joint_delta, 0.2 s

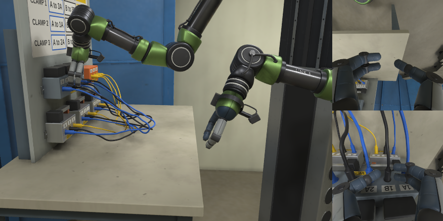R joints 20 24 92 -37 -107 -94, 579 -457 228, 20 0 -98, 43 90 9, 24, tips 0 -22 131, 12 19 131, -12 19 130. L joints -40 -19 123 -39 -81 -86, 390 47 132, 28 -27 -92, 68 73 0, 26, tips 0 22 130, 12 -21 130, -12 -21 130. Torso joints 770. Base. Camera 871 589 405, -53 -81 -25, -84 54 1

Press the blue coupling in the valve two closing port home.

R486461590495465473501t500498499i500504500m500503500 L500500500500500500500t500500500i500500500m500500500 B500500500
